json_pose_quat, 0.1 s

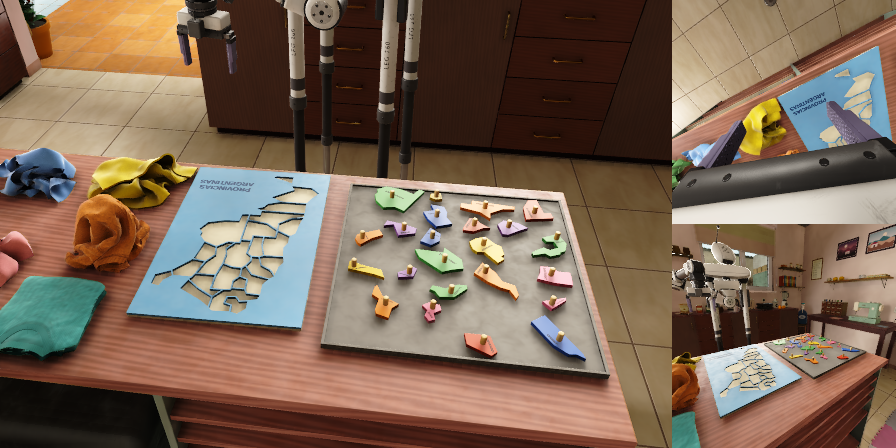R 632 -138 1058, 0 0 -100, 0 100 0, 110. Base. Camera 1722 591 1631, -72 -27 -64, -36 93 1
{"arm": {"position": [0.632, -0.138, 1.058], "rotation": [0.001, 0.000, 1.000, 0.001], "gripper": 0.110}, "base": [0.000, 0.000, 0.000]}

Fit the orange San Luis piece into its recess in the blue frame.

{"arm": {"position": [0.633, -0.138, 1.057], "rotation": [0.000, 0.000, 1.000, 0.000]}, "base": [0.042, 0.034, -0.017]}
